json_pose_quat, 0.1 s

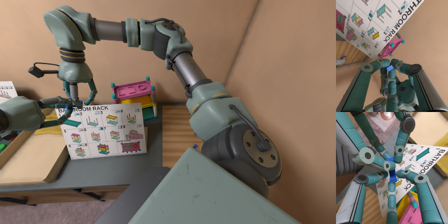R 542 -103 376, -1 34 -94, 84 -51 -19, 21, tips 0 -19 146, 17 10 146, -15 9 146. L 545 -58 384, 38 -76 -53, 92 37 14, 7, tips 0 8 146, 12 -7 147, -11 -6 146. Base. Head -49 46. Camera 80 -62 669, 45 -53 -72, -76 -65 0
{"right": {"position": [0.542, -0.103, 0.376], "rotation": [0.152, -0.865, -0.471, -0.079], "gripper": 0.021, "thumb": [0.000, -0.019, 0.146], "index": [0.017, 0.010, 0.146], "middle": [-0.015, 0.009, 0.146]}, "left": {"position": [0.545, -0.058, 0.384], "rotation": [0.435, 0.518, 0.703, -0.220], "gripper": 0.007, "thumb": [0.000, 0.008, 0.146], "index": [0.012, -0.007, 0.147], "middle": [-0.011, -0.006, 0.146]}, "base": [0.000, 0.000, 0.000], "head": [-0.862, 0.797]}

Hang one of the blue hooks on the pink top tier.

{"right": {"gripper": 0.031, "thumb": [0.000, -0.023, 0.146], "index": [0.020, 0.012, 0.146], "middle": [-0.019, 0.011, 0.146]}, "left": {"gripper": 0.000, "thumb": [0.000, 0.005, 0.145], "index": [0.005, -0.004, 0.143], "middle": [-0.004, -0.005, 0.143]}, "head": [-0.861, 0.797]}
